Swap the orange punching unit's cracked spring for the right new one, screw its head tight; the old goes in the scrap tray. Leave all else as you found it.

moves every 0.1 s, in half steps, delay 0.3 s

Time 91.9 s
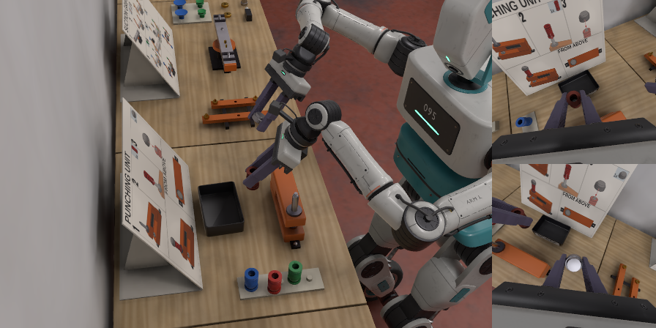C544 R508744540449584479453493588039e549705627 L500750494442581508515500599031e586721435

L461582514
L481576507500502503500
L495562503
L500546500
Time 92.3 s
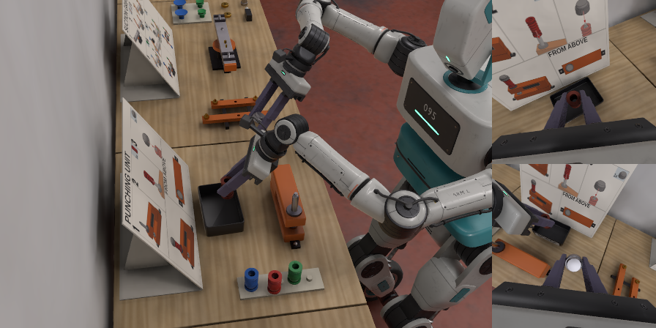C544 R508744540449584479453493588039e549705627 L485764500442581510516500599031e582726447

L500534500500500500500
L501518499
hold
hold
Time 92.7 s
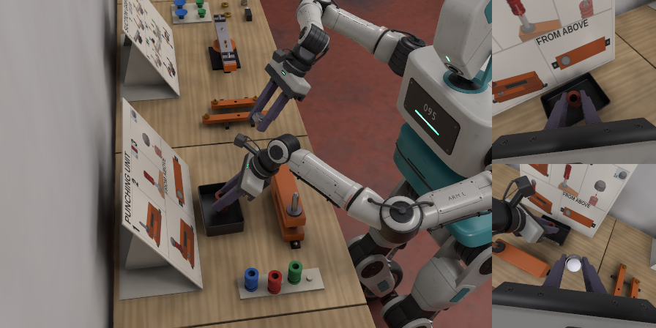C544 R508744540449584479453494588039e549705627 L483778501441580510517500598031e583733449

hold
L500500500500500500513
hold
hold
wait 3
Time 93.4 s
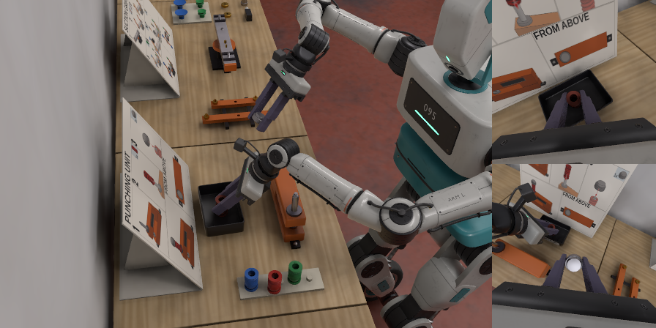C544 R508744540449584479453494588039e549705627 L483781500441580510517500599031e583734449

hold
hold
L500476500
L501452496
L512434481500496500500
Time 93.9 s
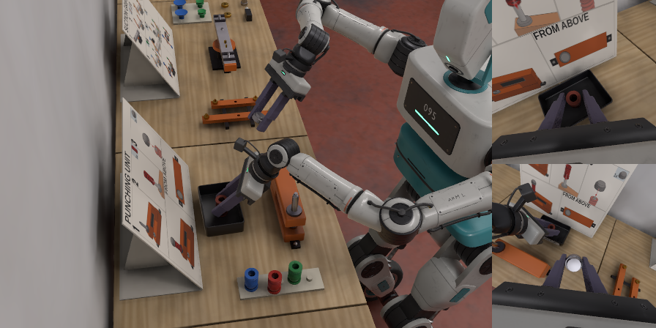C544 R508744540449584479453494588039e549705627 L483781500441580510517500599044e583734449

L523432459499492499506
L536448435500488497500
L547466416501484499511
L552478405500482497500
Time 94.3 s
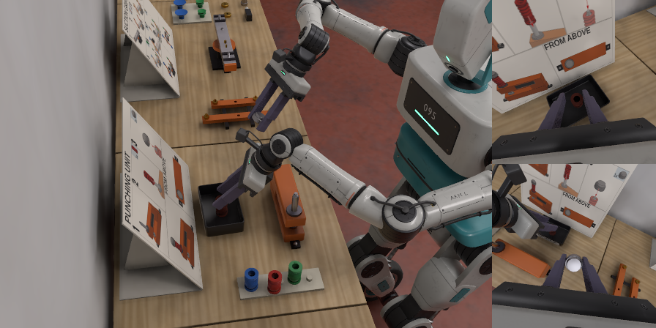C544 R508744540449584479453494588039e549705627 L484772499441580510516500599044e583730447

L554480403500482497505
L555480405500482497500
L556482403500482497505
L555482402500482497500
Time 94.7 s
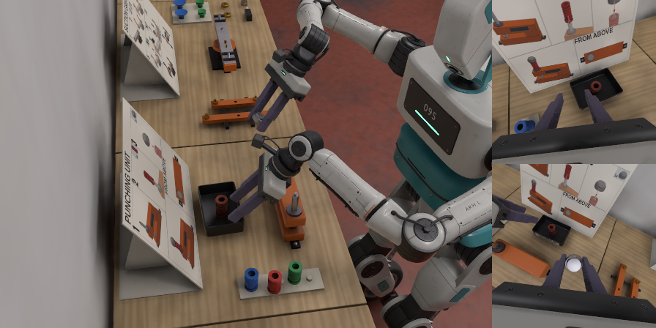C544 R508744540449584479453494588039e549705627 L495762479441581502503500600059e589727432

L554484403500482497504
L552490408500482497500
L549502415500484497500
L539526435500488497500
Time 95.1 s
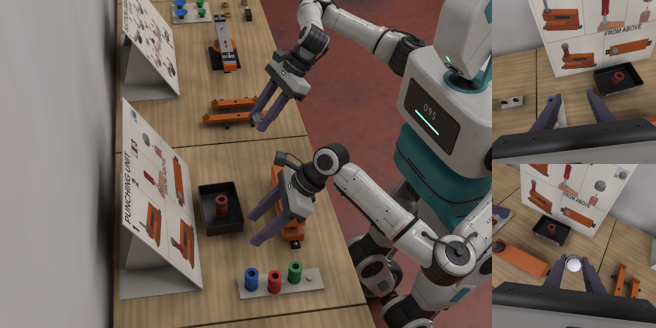C544 R508744540449584479453494588039e549705627 L507757458442581494490500600068e599726418

L526546456500492497500
L513550477
L505544491500498500503
L501526499
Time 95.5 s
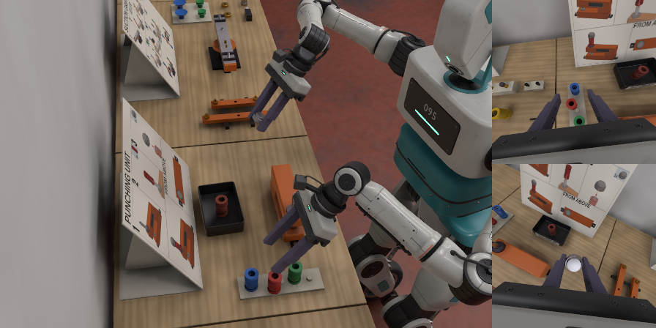C544 R508744540449584479453494588039e549705627 L516760442443582489480500598068e611727408

hold
hold
hold
hold
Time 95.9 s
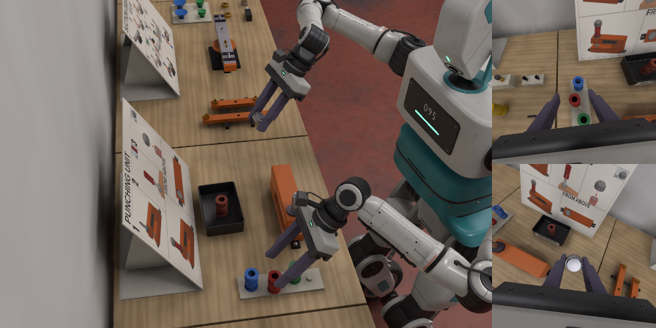C544 R508744540449584479453494588039e549705627 L517768440444582488479500598071e614731406

L496514499499500499480
L491530498499500499474
L491542498
L496544499500500500472
L500540500
L500530500
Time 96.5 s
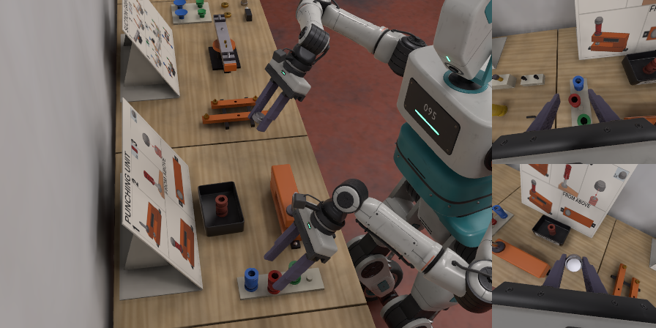C544 R508744540449584479453494588039e549705627 L516771440444582487478500598071e614733407

L500518500
L500506500
hold
L500500500500500500478
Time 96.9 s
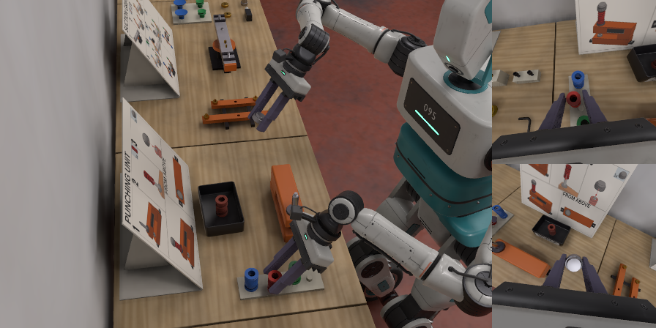C544 R508744540449584479453494588039e549705627 L516779440444582487478501598043e615736407

hold
hold
hold
hold
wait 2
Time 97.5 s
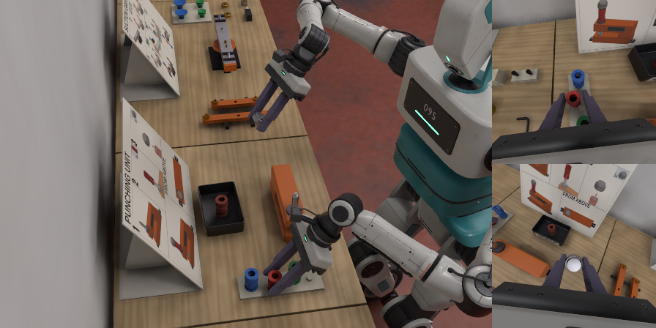C544 R508744540449584479453494588039e549705627 L516780440444582487478500598037e615737407

hold
L501482501
L501462501
L500442500
L500434500
L500442500
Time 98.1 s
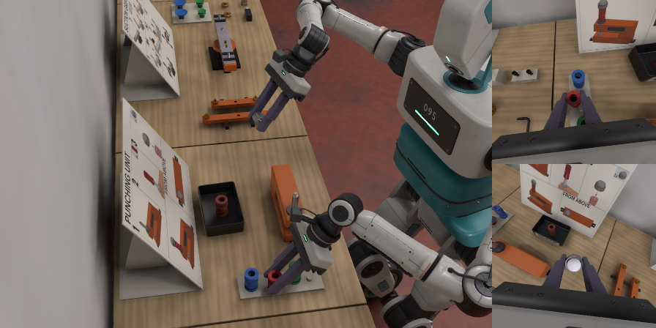C544 R508744540449584479453494588039e549705627 L516779440444582487478501598031e615736407

L500458500e497476497
L500478500
hold
hold
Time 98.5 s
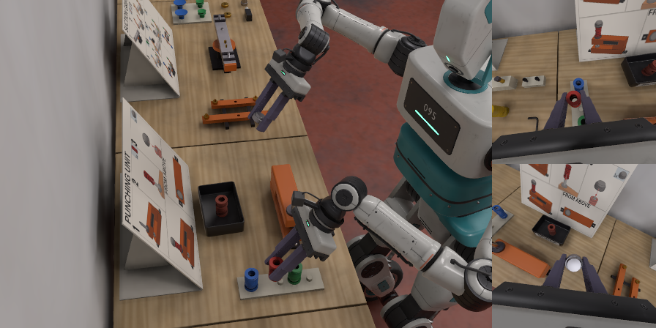C544 R508744540449584479453494588039e549705627 L516766440444582487478500598031e613731407

hold
L500480503
L502460507500502500500
L507442522500506500500
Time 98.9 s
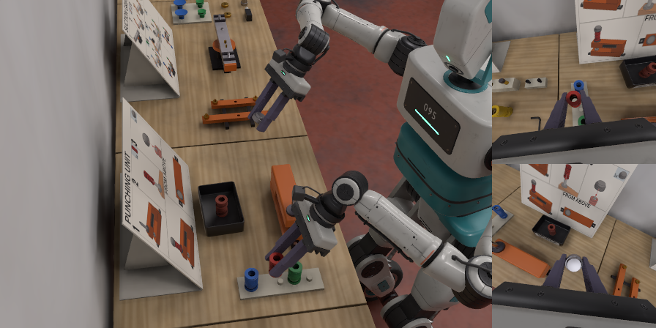C544 R508744540449584479453494588039e549705627 L516764440444582487478500598031e612729407

L512436540500508500500
L517442563500512500500
L522458581500516500500
L525468589500518500500
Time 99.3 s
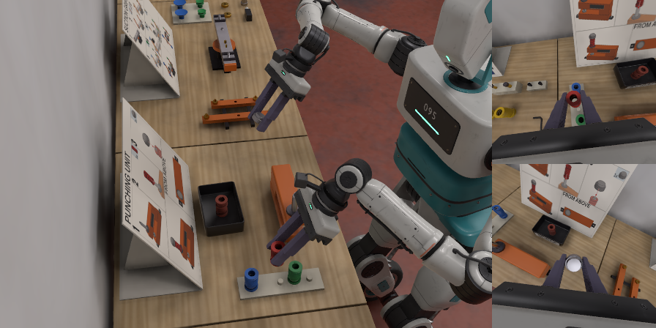C544 R508744540449584479453494588039e549705627 L516756442444582489481500598031e611726407

L525470592500520500500
L525470592501520499500
L525470589501520499500
L525478586501518499500
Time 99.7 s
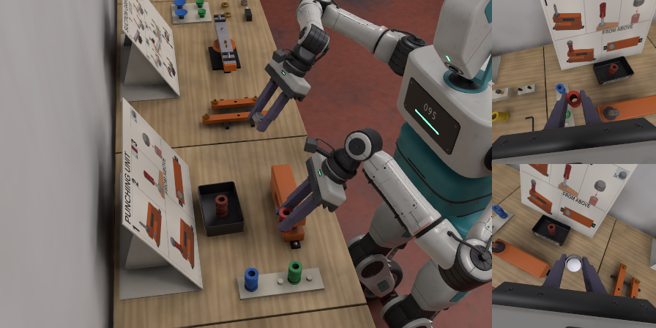C544 R508744540449584479453494588039e549705627 L521745461443582496493501600031e606721411

L523488577500516500500
L514508547500510500500
L505524518
L502520504
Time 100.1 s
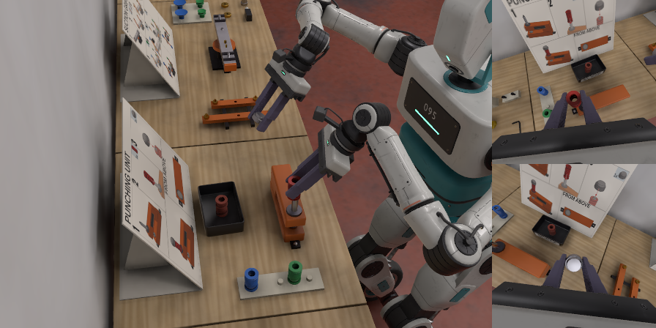C544 R508744540449584479453494588039e549705627 L527740480444582504507500600031e599717417

hold
hold
hold
L500506500
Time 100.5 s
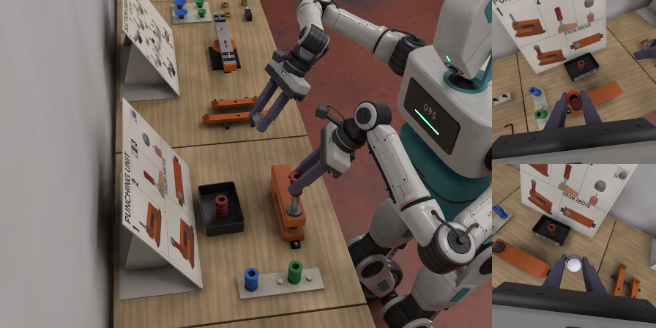C544 R508744540449584479453494588039e549705627 L528743484444582506510500599031e597719419

L500514500501502501500
L500516500
L501514499
L501512499
L500512500
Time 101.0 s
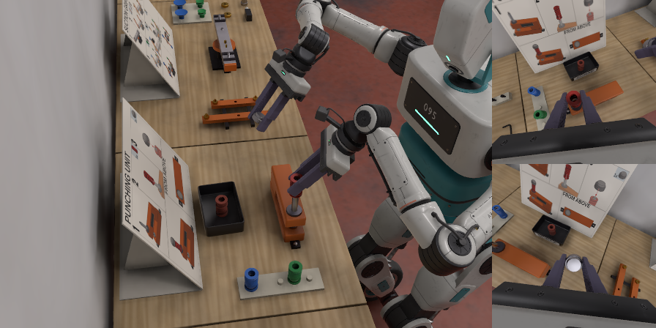C544 R508744540449584479453494588039e549705627 L528745484444582506511500599031e598720419

L500508500
hold
hold
L500514500
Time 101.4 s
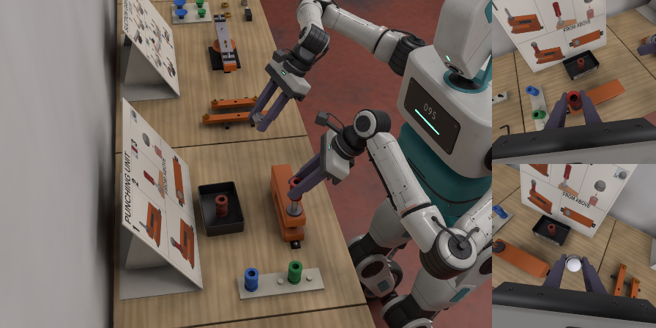C544 R508744540449584479453494588039e549705627 L528748484443582507511500599031e598722418

L500532500
L500540500
L500538500
L500532500
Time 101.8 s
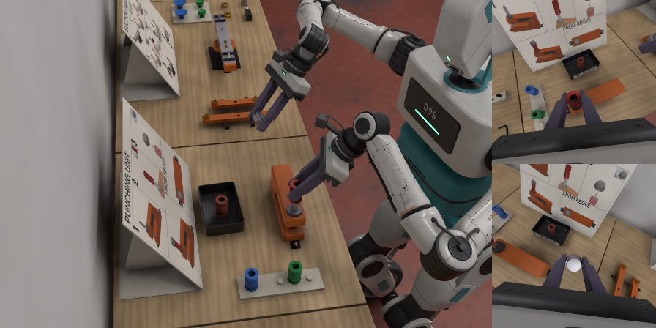C544 R508744540449584479453494588039e549705627 L528751484444582507511499599031e599723418

L500524500500500500521
L500512500
hold
hold
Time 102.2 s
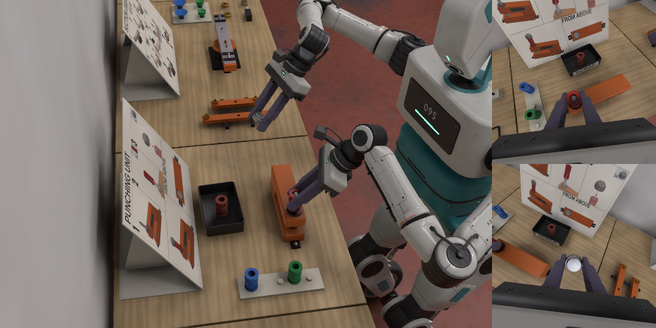C544 R508744540449584479453494588039e549705627 L528758484443582507511499599031e600727417

hold
hold
hold
hold
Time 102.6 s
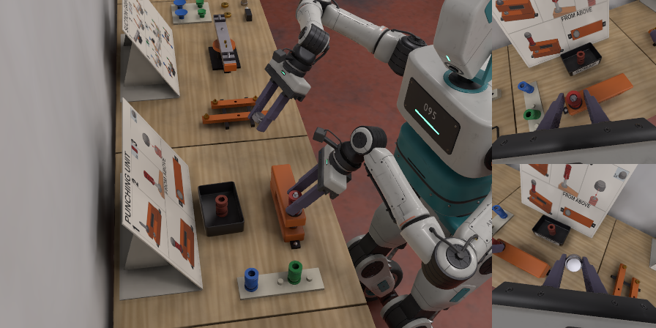C544 R508744540449584479453494588039e549705627 L528759484443582507511500599052e600728417

R509498481502494494500 L510482498
R519498458505490488500 L521462497
R527496433509484484500 L533444489500498500500
R533494417510480480500 L544438477499496499505
R537494410511478478500 L552450453499490499500
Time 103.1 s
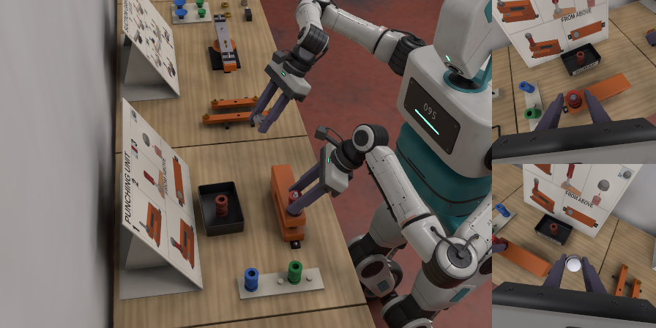C544 R509744537453585479451494587039e548705626 L530757484443582507511500599052e600727417

R540494407513476479500 L557472430500484497509
R541494408514476481500 L557486417500482497500
R540494410516478479500 L557492412501482496504e573492447
R537494410516478479500e497480383 L558494410501480496500
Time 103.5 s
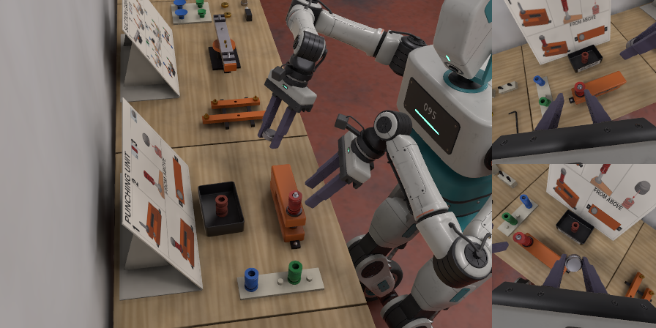C544 R515743522467592480439495579039e541700608 L538746479443582504507500600052e604721413

R537496410517478481500e507478381 L555492410500480497503
R537496413516478482500 L554492415498480496500
R535506419516478485500 L552496420500482494500
R522526442512484489500 L539496438500486497500
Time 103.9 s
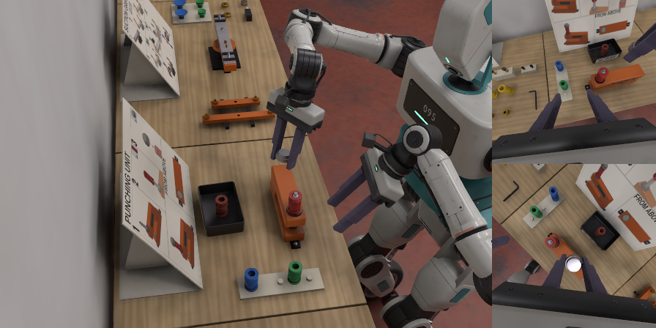C544 R525742500488599489424498565039e538697583 L552743457445583496491499600068e619719402

R514544467507492495500 L527496457500490497500
R503546487501498499500 L514496481
R500536497 L504498496499498499503
R500526500 L500500500500500500500
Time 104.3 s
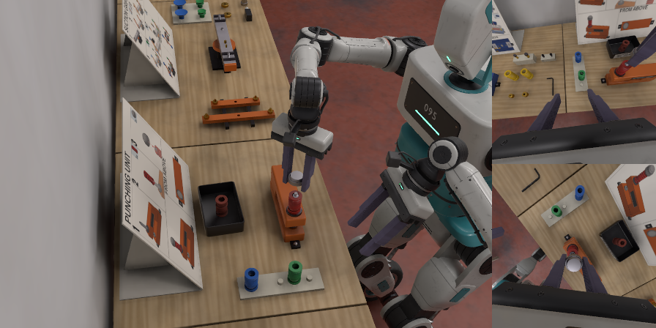C544 R531746485499600500416500554039e542695558 L562742442447584489480500598068e636719395

R499518501
R499510501
hold
hold
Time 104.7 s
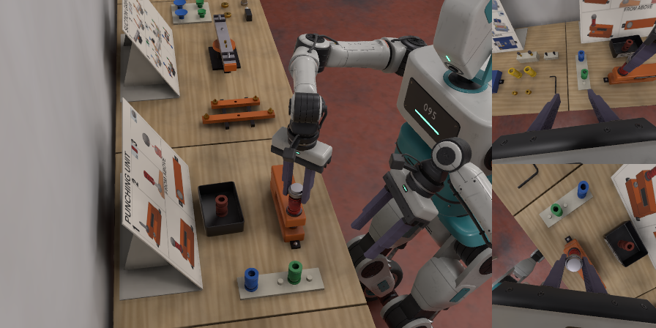C544 R531753484500600500416500554039e541700557 L563742441448585489478500598071e639718395

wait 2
R500502500500548500500
R500502500500596500500
R500502500500614500500
R500502500500616500500
R500502500500616500500
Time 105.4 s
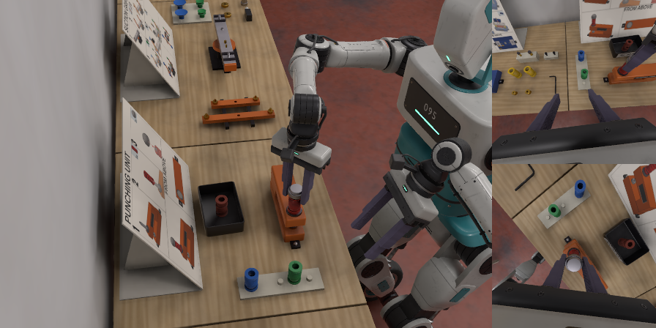C544 R531754484500600500424500565039e541700557 L563742441448585489478500598071e639718395

R500502500500616500500
R500502500500616500500e503488503
R500502500500616500500
R500502500500616500500
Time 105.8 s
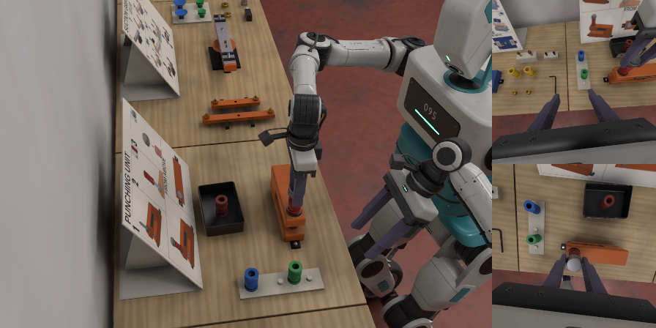C544 R531754484500600500500500600039e541699557 L563742441448585489478500598071e639718395

R500502500500616500500
R500502500500616500500
R500502500500616500500
R500502500500616500500e506482502
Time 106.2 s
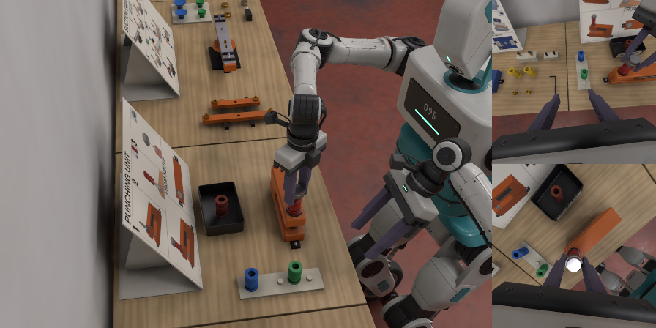C544 R531754484500600500577500564039e542696557 L563742441448585489478500598071e639718395

R500502500500616500500
R500502500500616500500
R500502500500616500500
R500502500500616500500
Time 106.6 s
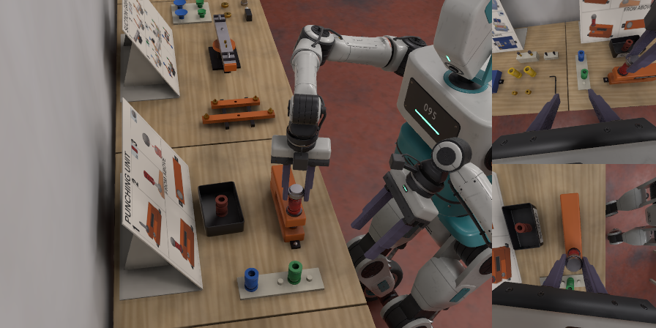C544 R531754484500600500598500483039e543693558 L563742441448585489478500598071e639719395

R500502500500616500500
R500502500500616500500
R500502500500616500500
R500502500500616500500
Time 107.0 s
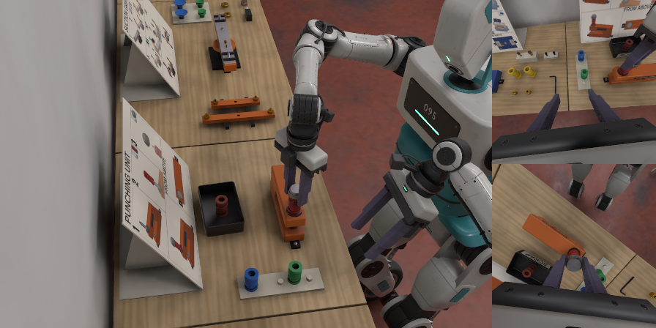C544 R531754484500600500550500413039e544690558 L563742441448585489478500598071e639719395

R500502500500616500500
R500502500500616500500
R500502500500608500500e512478495
R500502500500568500500
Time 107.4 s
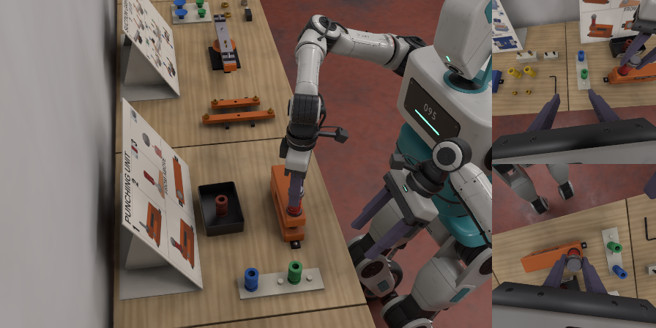C544 R531754484500600500466500406039e545687558 L563742441448585489478500598071e639719395

R500502500500524500500
hold
hold
R500502500500500500510
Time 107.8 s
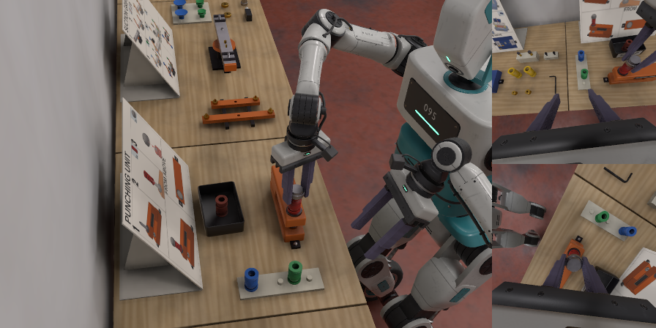C544 R531754484500600500412500452039e547684557 L563742441448585489478500598071e638719395

hold
hold
hold
R500500500500474500500
R500498500500428500500
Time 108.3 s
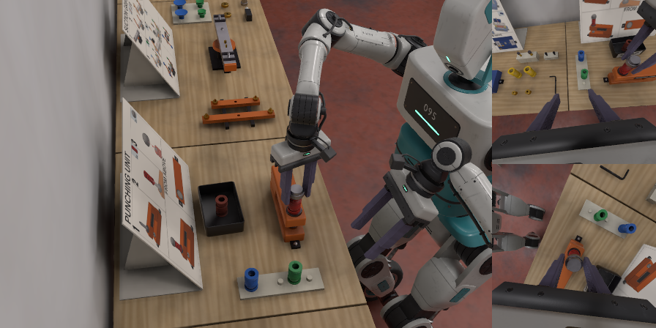C544 R531754484500600500411500454049e547683557 L563742441448585489478500598071e638719395

R499498501500394500500
R500500500500384500500
R500500500500384500500
R500500500500384500500
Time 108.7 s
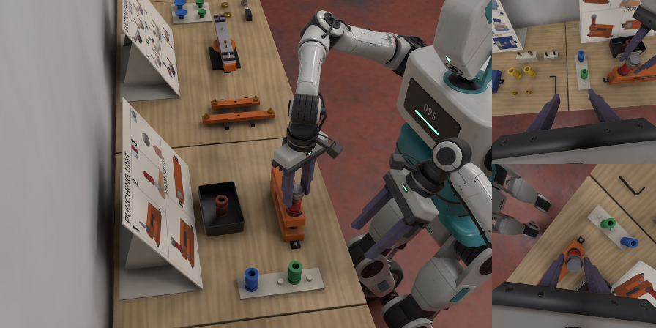C544 R531754484500600500432500426049e547685557 L563742441448585489478500598071e638719395

R500500500500384500500
R499500499500384500500
R500500500500384500500
R500500500500384500500
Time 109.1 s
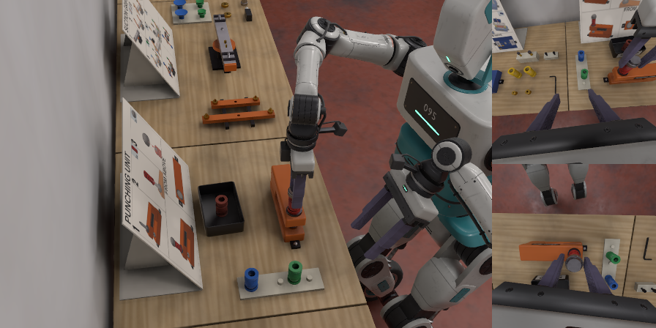C544 R531754484500600500514500401049e545689558 L563742441448585489479500598071e638719395

R500500500500386500500
R500500500500386500500
R500500500500384500500
R500500500500384500500e497506500
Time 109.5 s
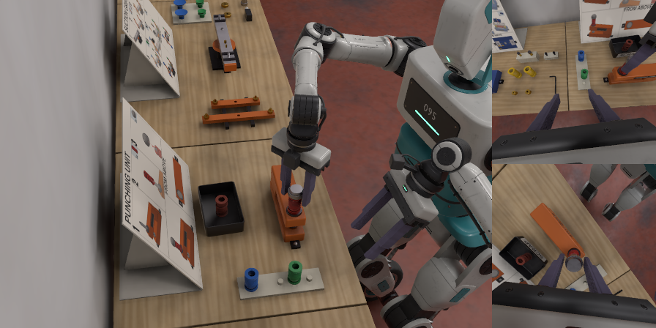C544 R531754484500600500585500447049e543693558 L563742441448585489478500598071e638719395

R500500500500384500500
R500500500500384500500
R500502500501384499500
R500500500501384499500
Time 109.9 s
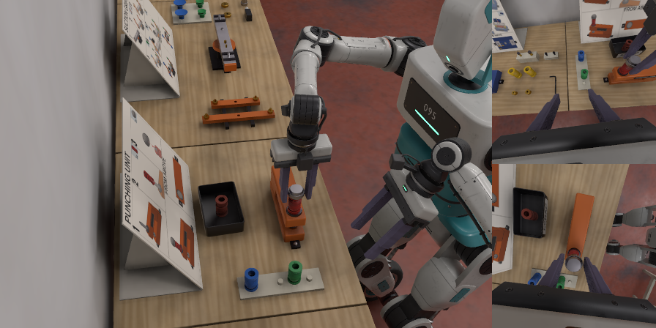C544 R531754484500600500595500530049e542695557 L563742441448585489478500598071e639719395

R500500500500384500500
R500500500500384500500
R500502500500384500500
R500500500500384500500
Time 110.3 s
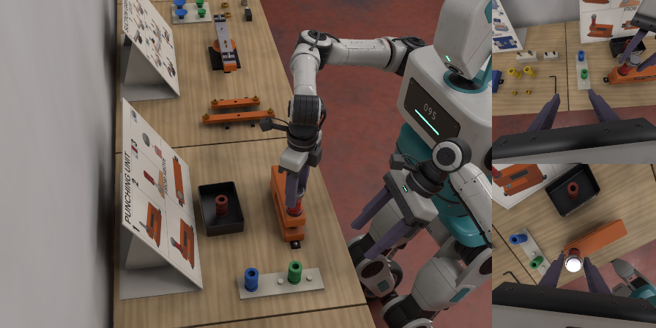C544 R531754484500600500538500593049e542697557 L563742441448585489478500598071e639718395

R500500500500384500500
R500500500500384500500
R500500500500410500481
R500500500500456500500
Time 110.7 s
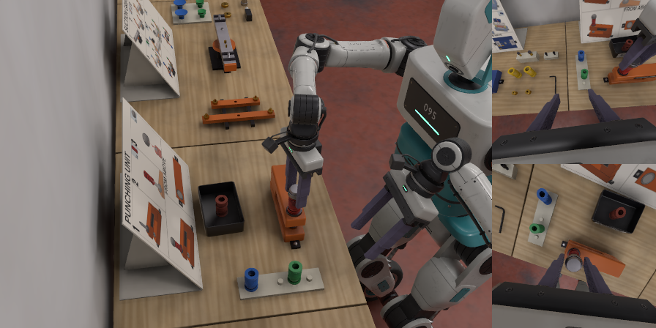C544 R531754484500600500453500588049e541700557 L563742441448585489478500598071e639718395

hold
hold
hold
hold
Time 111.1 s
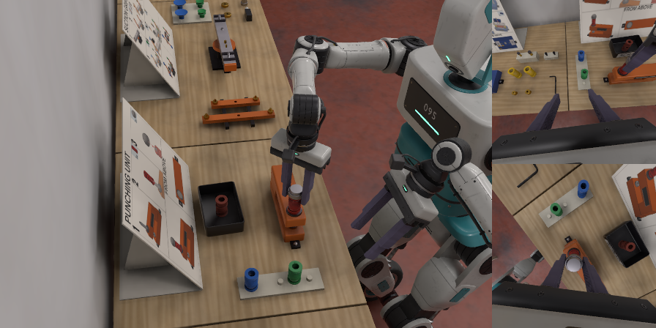C544 R531754484500600500415500553039e541701557 L563742441448585489478500598071e639718395

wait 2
R500500500501550501500
R500500500501598501500
R500500500500614500500e503486500
R500500500500614500500
R500500500500616500500
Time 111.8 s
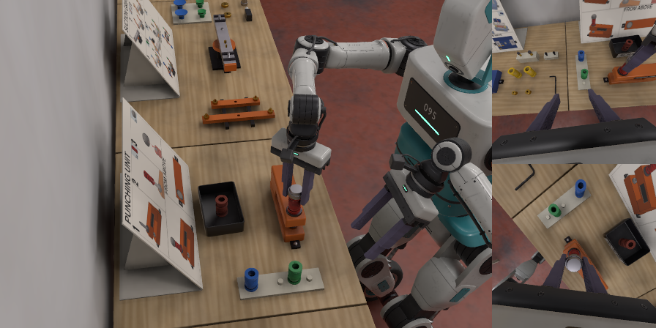C544 R531754484500600500424500565039e541701557 L563742441448585489478500598071e639718395

R500500500500616500500
R500500500501616499500
R500500500500616500500
R500500500500616500500
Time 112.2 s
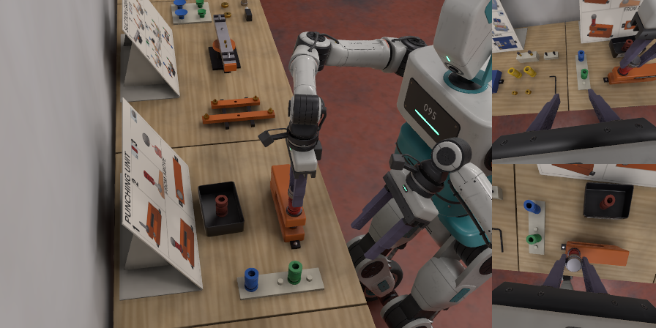C544 R531754484500600500489500599039e541699558 L563742441448585489478500598071e639719395

R500500500500616500500
R500500500500616500500e504484501
R500500500500616500500
R500500500500616500500
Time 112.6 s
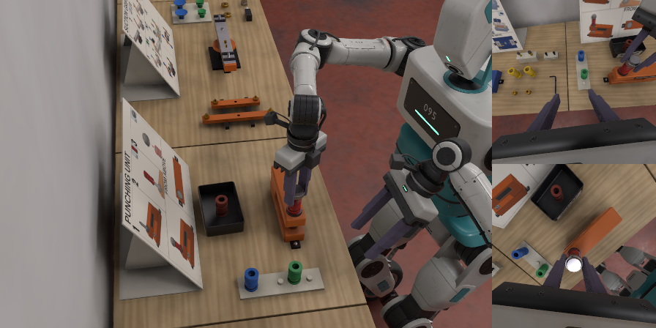C544 R531754484500600500577500564039e542697558 L563742441448585489478500598071e639719395

R500500500500616500500
R500500500500616500500
R500500500500616500500
R500500500500616500500
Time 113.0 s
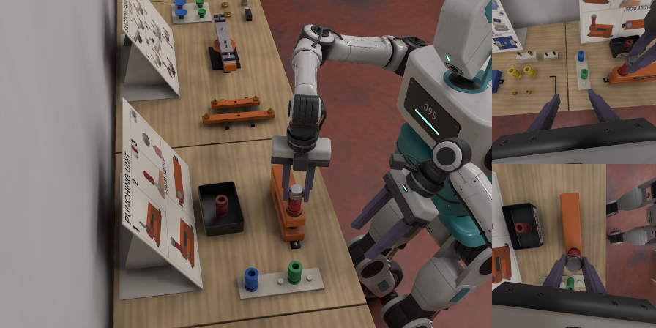C544 R531754484500600500598500483039e543694558 L563742441448585489478500598071e639718395

R500500500500616500500e508480499
R500500500500616500500
R500500500500616500500
R500500500500616500500
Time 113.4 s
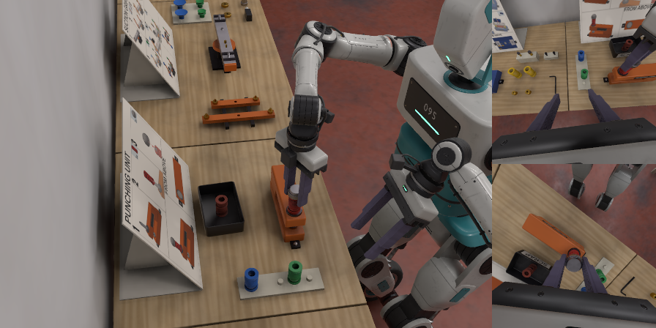C544 R531754484500600500550500413039e543691558 L563742441448585489478500598071e639718395

R500500500500616500500
R500500500500616500500
R500500500500608500510
R500500500500568500500
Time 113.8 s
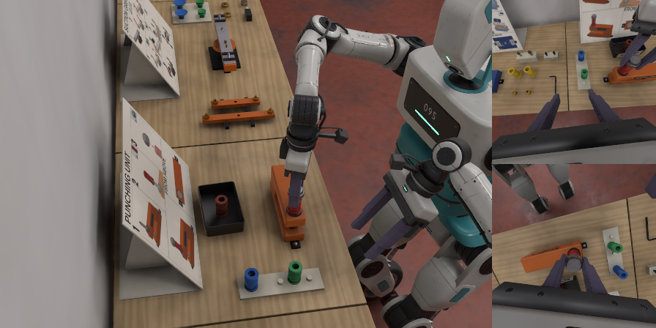C544 R531754484500600500476500403039e545687557 L563742441448585489478500598071e639719395

R500500500500524500500
R500500500500504500500
hold
hold
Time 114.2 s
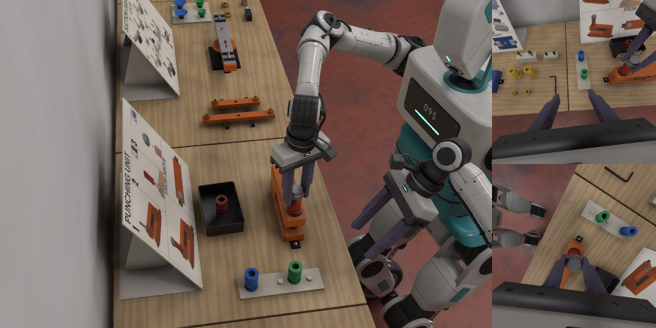C544 R531754484500600500412500452039e547685557 L563742441448585489478500598071e639719395

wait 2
R500500500500452500500
R500500500500402500500
R500500500500386500500
R500500500500384500500
